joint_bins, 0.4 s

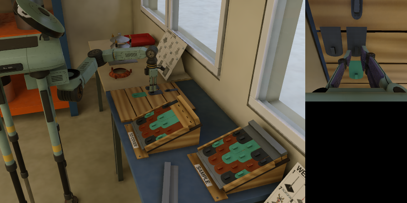R joints -61 98 82 92 82 98 -29, 749 136 43, 0 0 -100, -5 -100 0, 26. Torso joints 575. Base. Camera 169 -1491 942, 29 81 -50, 94 -34 0

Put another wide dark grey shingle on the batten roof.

128 127 129 128 129 127 128 56 128 128 128 128
